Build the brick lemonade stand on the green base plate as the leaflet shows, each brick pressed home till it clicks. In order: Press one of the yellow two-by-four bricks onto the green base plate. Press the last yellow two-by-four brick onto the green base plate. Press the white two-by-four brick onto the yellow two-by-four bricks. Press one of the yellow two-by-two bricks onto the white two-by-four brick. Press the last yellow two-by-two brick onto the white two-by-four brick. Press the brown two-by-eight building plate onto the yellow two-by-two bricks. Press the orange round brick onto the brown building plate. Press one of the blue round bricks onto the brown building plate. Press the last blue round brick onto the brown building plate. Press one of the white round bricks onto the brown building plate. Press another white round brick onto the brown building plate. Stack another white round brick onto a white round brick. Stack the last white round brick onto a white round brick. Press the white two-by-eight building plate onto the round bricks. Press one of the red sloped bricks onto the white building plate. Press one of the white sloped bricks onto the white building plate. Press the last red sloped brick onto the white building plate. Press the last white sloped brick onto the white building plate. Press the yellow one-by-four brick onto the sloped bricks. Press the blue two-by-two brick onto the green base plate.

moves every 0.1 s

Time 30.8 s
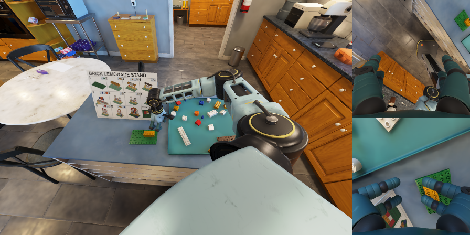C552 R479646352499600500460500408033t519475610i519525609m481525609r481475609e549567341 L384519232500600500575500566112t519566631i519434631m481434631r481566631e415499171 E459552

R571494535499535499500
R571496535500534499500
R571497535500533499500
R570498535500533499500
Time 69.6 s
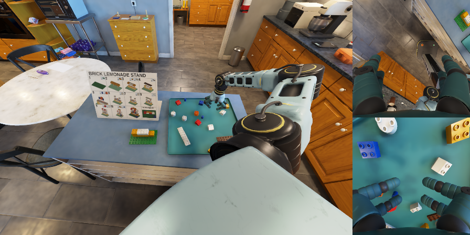C552 R566646385500600499595500468034t519475609i519526610m481525609r481475609e590553324 L383519232500600500575500566112t519566631i519434631m481434631r481566631e415499171 E459552

R573507523501478500500
R568508521501478500500
R556509517501481500500
R542509513501484499500
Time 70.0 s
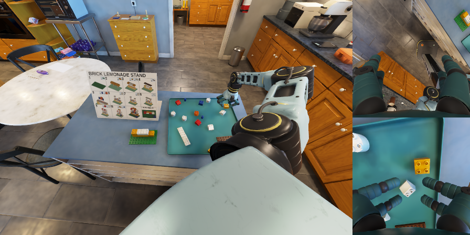C552 R587649392499600500600501491034t519475609i519526610m481525609r481475609e588555325 L383519232500600500575500566112t519566631i519434631m481434631r481566631e415499171 E459552

R525506508
hold
R503500500501498499500
hold
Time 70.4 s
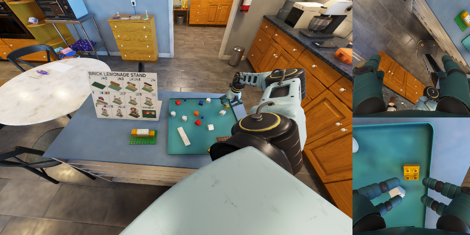C552 R592650394500600500600500498034t519475609i519526610m481525609r481475609e586558327 L383519232500600500575500566112t519566631i519434631m481434631r481566631e415499171 E459552

hold
hold
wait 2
R498500498
hold
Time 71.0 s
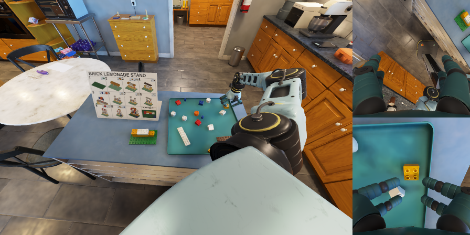C552 R592650394500600500600500498034t519475609i519526610m481525609r481475609e586558327 L383519232500600500575500566112t519566631i519434631m481434631r481566631e415499171 E459552

hold
hold
hold
R501502499499500500500t500501499i500498499m500498499r500502499
R501506499t500503499i500495498m500495498r500505498
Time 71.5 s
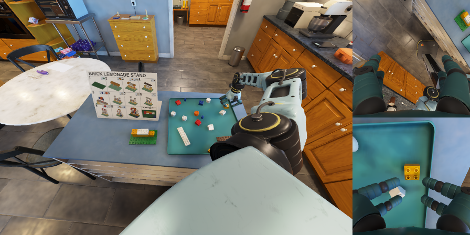C552 R591650394500600500600500498034t519475609i519525610m481525609r481475609e586558327 L383519232500600500575500566112t519566631i519434631m481434631r481566631e415499171 E459552

R501511499t500501499i500498499m500498499r500502499
R501514498t500504499i500495498m500495498r500505498
R501515498t500500501i500501500m500501501r500499501
R501512499t500500501
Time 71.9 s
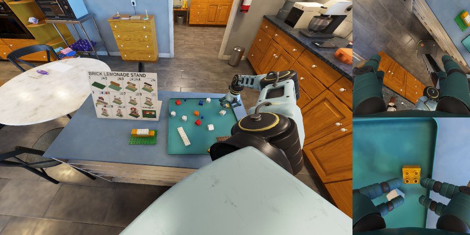C552 R592655394500600499600500498027t519478608i519521608m481521608r481479608e584561328 L383519232500600500575500566112t519566631i519434631m481434631r481566631e415499171 E459552

R500508499i500502501
hold
hold
hold
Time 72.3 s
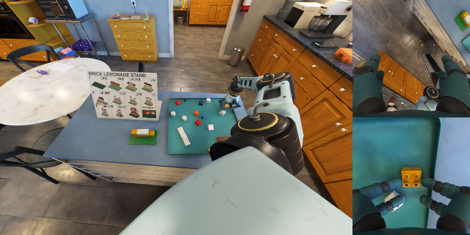C552 R592657394500600499600500498030t519477609i519523609m481523609r481477609e582562329 L383519232500600500575500566112t519566631i519434631m481434631r481566631e415499171 E459552

hold
R500499499500500501500t500505500i500495500m500495500r500505500
R500500499
Rt500505500i500495500m500495500r500505500
Rt500505500i500495500m500495500r500505500
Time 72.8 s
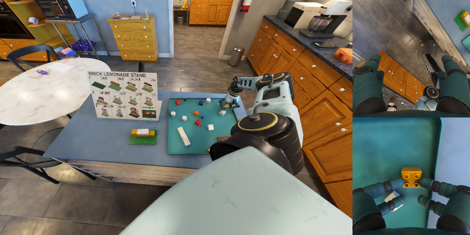C552 R592657394499600499600501498022t519482609i519519609m481519609r481482609e582563329 L383519232500600500575500566112t519566631i519434631m481434631r481566631e415499171 E459552

Rt500505500i500495500m500495500r500505500
Rt500502500i500495500
Rt500502498i500497498m500498499r500501499
Rt500504496i500493495m500497497r500503497
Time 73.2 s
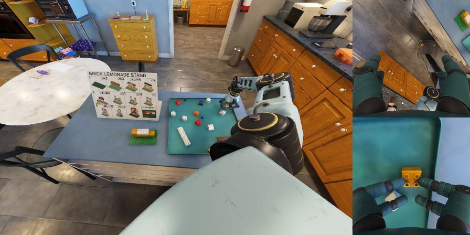C552 R592657394499600500600501498020t519483610i519518610m481514609r481486609e582563329 L383520232500600500575500566112t519566631i519434631m481434631r481566631e415499171 E459552

Rt500506495i500491493m500495495r500505495
Ri500491494
Rt500507496m500496498r500504498
hold
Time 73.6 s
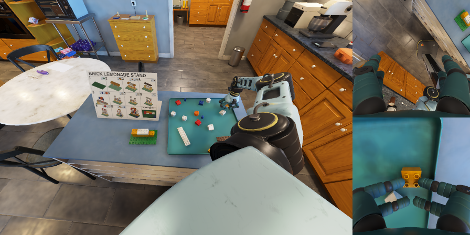C552 R592657394499600499600501498020t519482609i519518609m481510604r481490604e582563329 L383519232500600500575500566112t519566631i519434631m481434631r481566631e415499171 E459552

R499493498i500490495
R497480498501499500500
R484470497501493500500
R464465493501484500500
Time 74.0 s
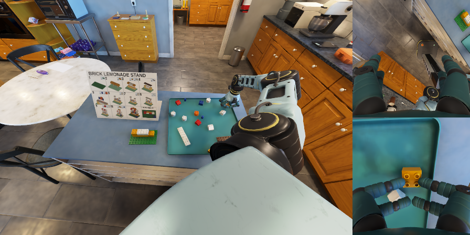C552 R590653393500600500600500500020t519483609i519519610m481509605r481491605e585559327 L383519232500600500575500566112t519566631i519434631m481434631r481566631e415499171 E459552

R444468489500477500500
R430473485500473500500
R424478483500473500500
R421482480500473500500
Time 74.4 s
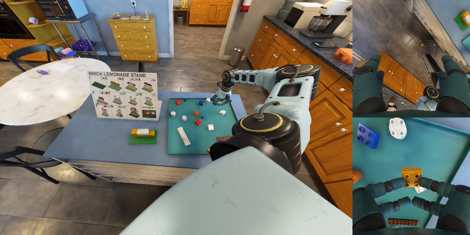C552 R570643390500600501596500527020t519483609i519519610m481509605r481491605e589553324 L383519232500600500575500566112t519566631i519434631m481434631r481566631e415499171 E459552

R421485477499473500500
R421487475499474501500
R421489473499474501500
R421491471500474501500
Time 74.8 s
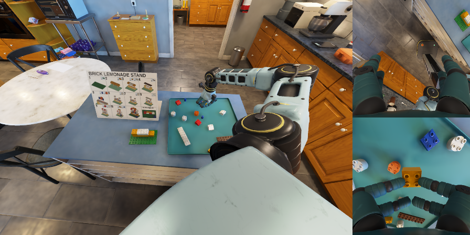C552 R545639383500600500584500554020t519483609i519519610m481509605r481491605e587554326 L383519232500600500575500566112t519566631i519434631m481434631r481566631e415499171 E459552

R422492469500475501500
R423493467500475501500
R424495465499475500500t500506497i500489493e470514519
R425496463499475500500e464516520
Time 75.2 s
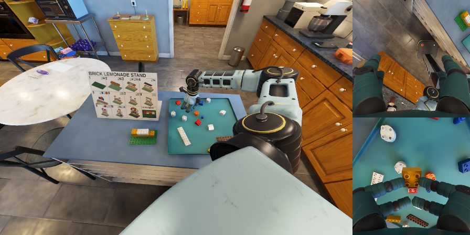C552 R519637373500600500565500576020t519483609i519519610m481509605r481491605e580559332 L383519232500600500575500566112t519566631i519434631m481434631r481566631e415499171 E459552

R426497462500474500500
R427499460500474501500
R428501458500474501500
R430503456500473501500
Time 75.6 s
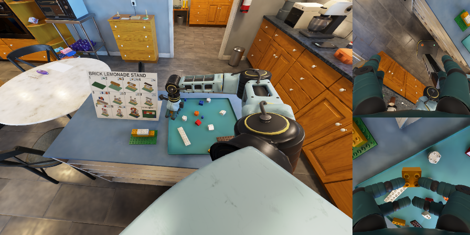C552 R495637360500600500541500591020t519483609i519519610m481509605r481491605e566565338 L383520232500600500575500566112t519566631i519434631m481434631r481566631e415499171 E459552

R433506456500473501500
R438510457500473501500
R448515461500476500500
R462518470500480501500
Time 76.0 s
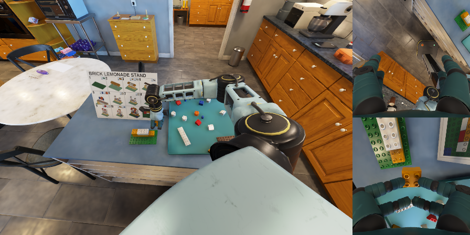C552 R474640347501600500511500599020t519483609i519519610m481509605r481491605e549571340 L384520232500600500575500566112t519566631i519434631m481434631r481566631e415499171 E459552

R477517480500486501500
R489511489
hold
hold
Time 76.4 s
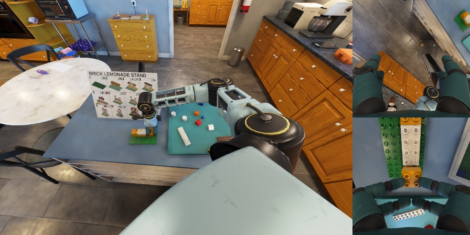C552 R468644342500600500499500600020t519483609i519519610m481509605r481491605e543574340 L384520232500600500575500566112t519566631i519434631m481434631r481566631e416499171 E459552

hold
hold
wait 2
R502499500
hold
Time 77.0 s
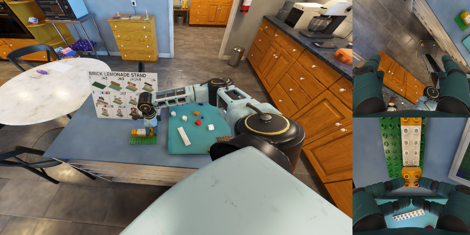C552 R468644342500600500499500600020t519483609i519519610m481509605r481491605e543574340 L384520232500600500575500566112t519566631i519434631m481434631r481566631e415499171 E459552

hold
R502500500
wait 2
R501502499501500499500
R501505498502501498500
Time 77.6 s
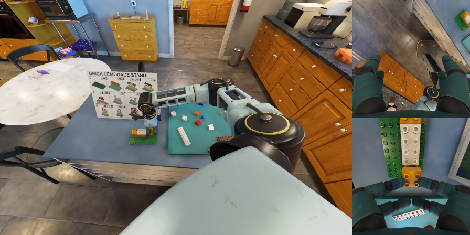C552 R468645342500600500499500600020t519483609i519519610m481509605r481491605e543574340 L384520232500600500575500566112t519566631i519434631m481434631r481566631e415499171 E459552

R501509498
R501512498
R501512499t500506497i500489491
R501510500
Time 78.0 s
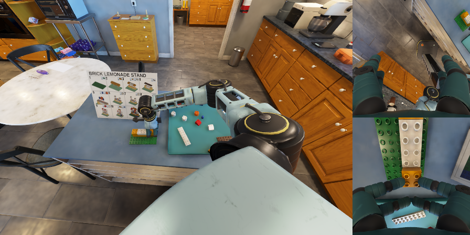C552 R468649342502600502500498600020t519483610i519518609m481509605r481491605e542575339 L384520232500600500575500566112t519566631i519434631m481434631r481566631e415499171 E459552

R501506500
R501503499
Ri500490493
hold
hold
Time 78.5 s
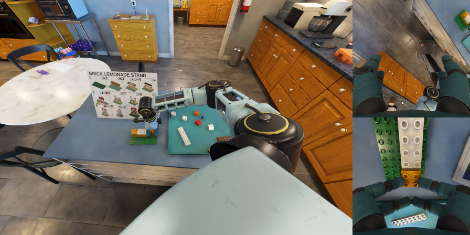C552 R468650342502600502500498600020t519482610i519518608m481509605r481491605e542576339 L384520232500600500575500566112t519566631i519434631m481434631r481566631e415499171 E459552

R500500500496500500500
R499500500492500500500
hold
R500500500495499501500i500491494
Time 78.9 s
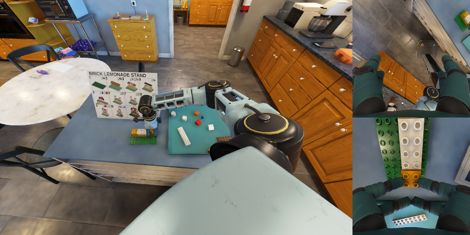C552 R468650342502600496500504600020t519482610i519518608m481509605r481491605e541576339 L384520232500600500575500566112t519566631i519434631m481434631r481566631e415499171 E459552

R501501500
R501503500
R501505499500500500500
R501506499
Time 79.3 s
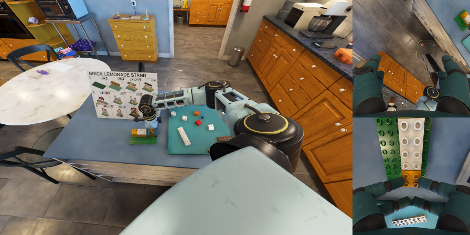C552 R468651342501600494499506600020t519482610i519518608m481509605r481491605e541576339 L384520232500600500575500566112t519566631i519434631m481434631r481566631e415499171 E459552

R501508499
R501510500
R501509500t500507495i500491496
hold
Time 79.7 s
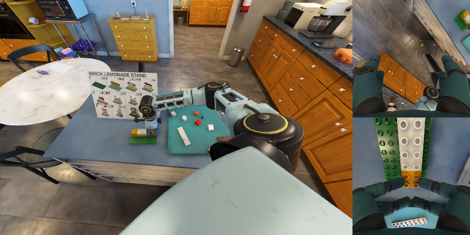C552 R467652342500600494499506600020t519482609i519518607m481509605r481491605e541577339 L383520232500600500575500566112t519566631i519434631m481434631r481566631e415499172 E459552

hold
hold
R501503499t500504499i500495499
R501499499t500500501i500500501
R501498499t500498500i500502500m500502500r500498500
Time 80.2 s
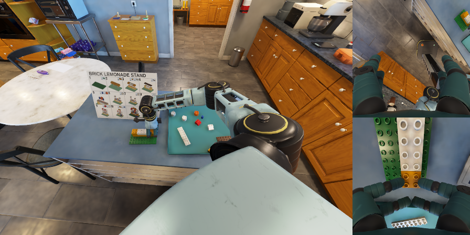C552 R467652342500600494499506600020t519482609i519518607m481509605r481491605e541577339 L383520232500600500575500566112t519566631i519434631m481434631r481566631e415499172 E459552

R501497499t500495500i500504500m500505500r500495500
R501495499t500492501i500508503m500513502r500487502
R503492499t500494501i500506503m500513504r500487504
R509488501504500501500i500504502m500511504r500489504
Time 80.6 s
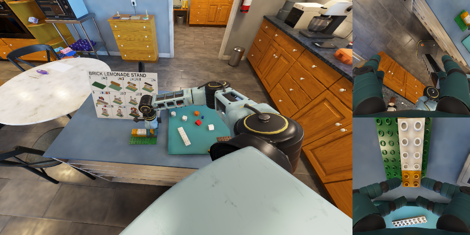C552 R468651341501600494499506600032t519475610i519524609m481518606r481482606e541576339 L384520232500600500575500566112t519566631i519434631m481434631r481566631e416499171 E459552

R519484504506500501500m500507503r500493503
R538483508506499501500m500504502r500496502
R556485511503498501500
R571489512
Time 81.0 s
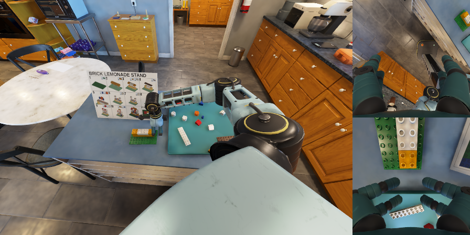C552 R478646344500600500498500600035t519474610i519525610m481524609r481476609e552572339 L384520232500600500575500566112t519566631i519434631m481434631r481566631e416499171 E459552

R578491510500498500500
R582493507500498499500m500501500r500499500
R583495504500498499500
R584496501499498499500
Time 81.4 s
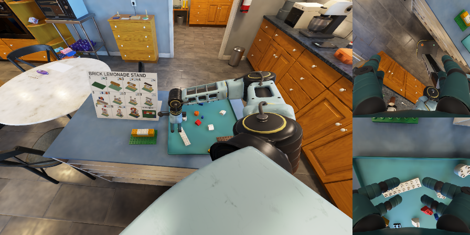C552 R503643347499600501496499600035t519474610i519525610m481525610r481475610e575563334 L384519232500600500575500566112t519566631i519434631m481434631r481566631e415499171 E459552

R584497498499498499500
R584498495499498499500
R584499493
R583501489500498500500e538462453
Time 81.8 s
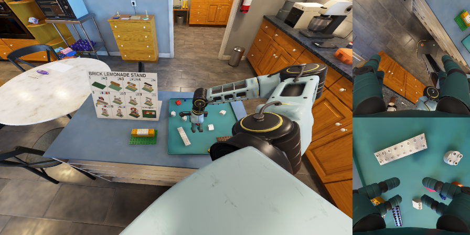C552 R530643346500600500494500600035t519474610i519525610m481525610r481475610e592550321 L383520232500600500575500566112t519566631i519434631m481434631r481566631e415499171 E459552

R582502487500498500500e531461453
R581504483e525464453
R580507480499498499500e517467459
R576511478e512473464
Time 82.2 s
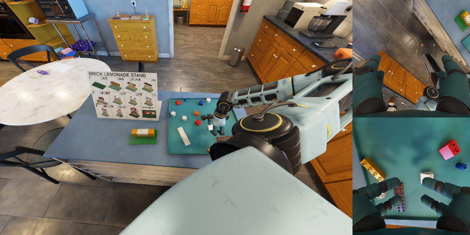C552 R556644341499600500492500600035t519474610i519525610m481525610r481475610e601538306 L383520232500600500575500566112t519566631i519434631m481434631r481566631e415499171 E459552

R568514478500498499500
R553518481
R537520486
R520515492
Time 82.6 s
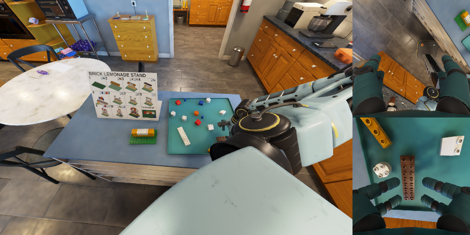C552 R575649335500600500490500599035t519474610i519525610m481525610r481475610e603532300 L383519232500600500575500566112t519566631i519434631m481434631r481566631e415499172 E459552

R509508496
hold
hold
hold
R500500499500499500500
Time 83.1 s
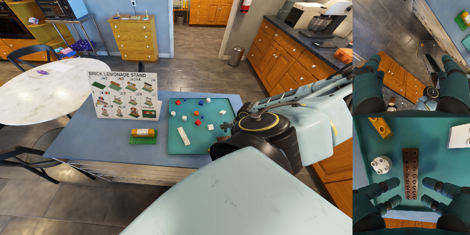C552 R578652334500600500490500599035t519474610i519525610m481525610r481475610e603533300 L383519232500600500575500566112t519566631i519434631m481434631r481566631e415499171 E459552

hold
R500502499t500511499i500489499m500489499r500511499
R499506499
R498511499t500508499i500492499m500492499r500508499
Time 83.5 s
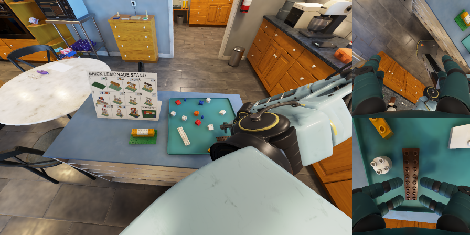C552 R578652334500600500489500599021t519482609i519519609m481519609r481481609e603533301 L383519232500600500575500566112t519566631i519434631m481434631r481566631e415499171 E459552

R498516499t500502499i500497499m500497499r500503499
R498518499t500502500i500498500m500498500r500502500
R500517499t500502499i500497499m500497499r500503499
R500512499t500504498i500494497m500494497r500506497
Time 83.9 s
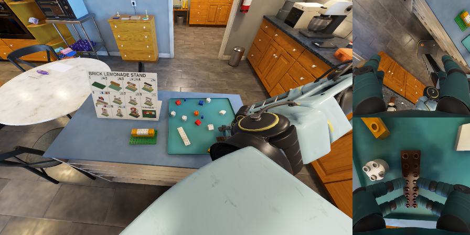C552 R577658334500600500489500599013t519485609i519515609m481515608r481485608e602537305 L383519232500600500575500566112t519566631i519434631m481434631r481566631e415499171 E459552

R500507499t500500501i500500501m500500501r500500501
Rt500500501i500501501m500500501r500500501
Rt500498502m500502502r500498502
Rt500498503i500502503m500502503r500498503
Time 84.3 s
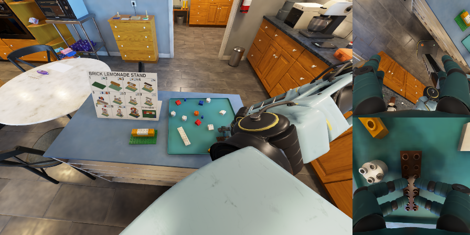C552 R577659334500600500489500599009t519487608i519513608m481513608r481488608e602538306 L383520232500600500575500566112t519566631i519434631m481434631r481566631e415499172 E459552

Ri500502503r500497503
R501502499t500497503i500503503m500503503
R504503499
R507503499i500503503r500497503
R510503500t500497503i500503503m500503503
R512503500t500497503m500503503r500497503
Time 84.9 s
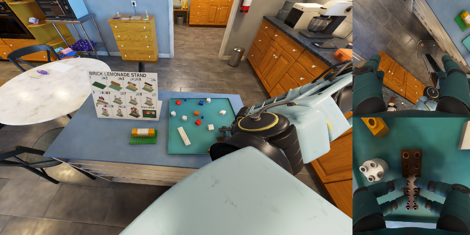C552 R579659334500600500489500599012t519485610i519513609m481513609r481487609e602537306 L383520232500600500575500566112t519566631i519434631m481434631r481566631e415499172 E459552

Rt500499500i500503503r500496503
Rt500501499m500503503
R505504500t500502498
hold
